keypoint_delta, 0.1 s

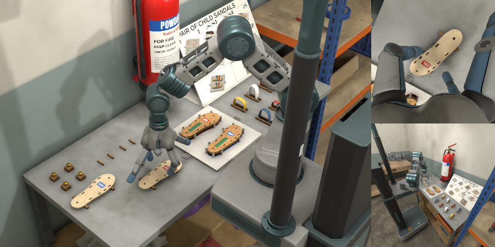R -78 1209 1272, 0 100 -1, -71 0 71, 71, tips 0 -45 158, 124 0 138, 0 46 158, -124 0 138. Base. Camera 1263, 0 63 77, 100 0 0

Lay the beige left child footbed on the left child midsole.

R500501501497500503503500497t500500500i499500500m500499500r500500500 B500500500
